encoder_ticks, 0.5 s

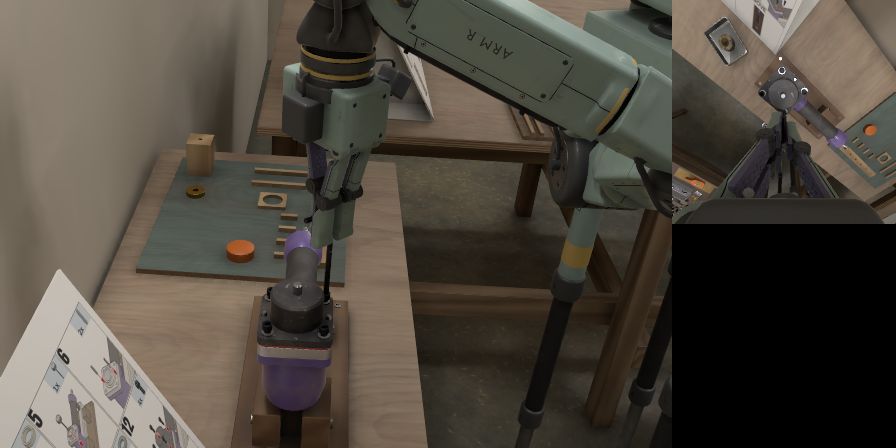R joints -71 115 66 91 62 111 127, 659 147 266, 0 0 -100, 37 -93 0, 4. Torso joints 581. Camera 898 758 666, -32 -79 -52, -94 34 6
1241,3360,2795,3089,2757,3313,3492,4,581

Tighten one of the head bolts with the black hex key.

1216,3384,2806,3096,2730,3293,2751,0,581
